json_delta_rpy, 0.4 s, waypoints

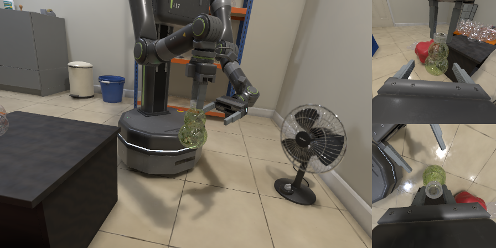R 532 -222 166, 0 0 -100, 93 -36 0, 41. L 539 -143 114, 9 -97 -24, -100 -9 0, 100. Camera 985 -634 326, -72 60 -36, 60 79 11

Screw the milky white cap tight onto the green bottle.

{"right": {"position": {"x": 9.5, "y": 66.4, "z": -0.2}, "rotation": {"roll": 0.0, "pitch": -0.1, "yaw": 15.0}, "grip": 0.29}, "left": {"position": {"x": -0.1, "y": 0.0, "z": 0.0}}}
